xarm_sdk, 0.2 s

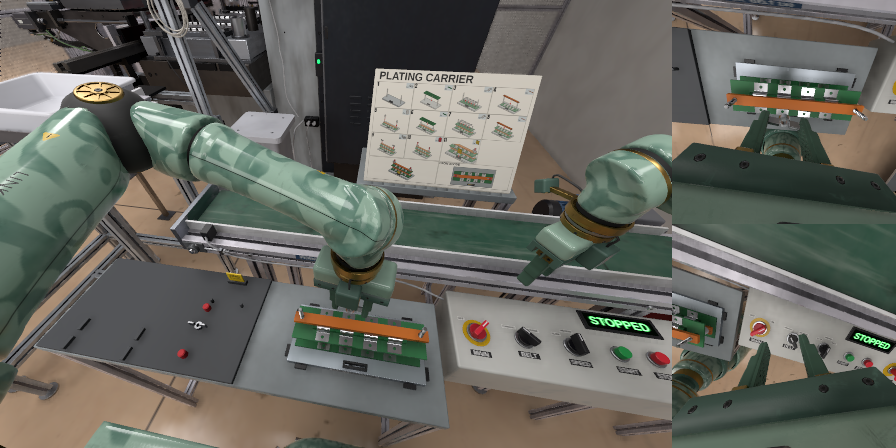R 446 -302 994, 0 0 -100, 54 -84 0, 41. L 344 19 969, 0 1 -100, -14 -99 -1, 41. Base. Head 9 46. Camera 146 13 1373, 69 11 -72, 16 -99 0
right.set_servo_cartesian([445.7, -302.3, 994.3, -179.9, 0.1, 32.6])
right.set_gripper_position(316)
left.set_servo_cartesian([343.6, 19.1, 969.5, -179.2, 0.3, -7.8])
left.set_gripper_position(316)
base.move(0.0, 0.0, 0.0)
head.move(9.3, 45.9)

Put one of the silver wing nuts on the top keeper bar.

right.set_servo_cartesian([445.5, -302.0, 994.3, -179.8, 0.0, 32.6])
left.set_servo_cartesian([350.7, -45.7, 966.0, -180.2, 0.0, -9.8])
left.set_gripper_position(239)
base.move(0.2, -0.2, 0.0)
